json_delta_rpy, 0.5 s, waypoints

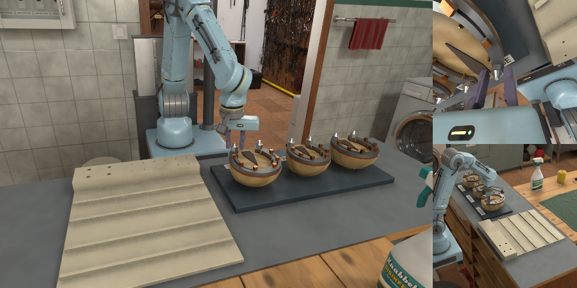R 460 92 121, 0 2 -100, -40 -92 -1, 28. Base. Camera 1159 -196 486, -85 30 -44, 31 95 3

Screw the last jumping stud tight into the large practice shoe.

{"arm": {"position": {"x": 4.0, "y": 3.1, "z": 0.2}, "rotation": {"roll": 0.1, "pitch": 0.0, "yaw": 16.2}, "grip": 0.00}, "base": {"forward": 0.0, "left": -0.2, "turn_left": 0.0}}
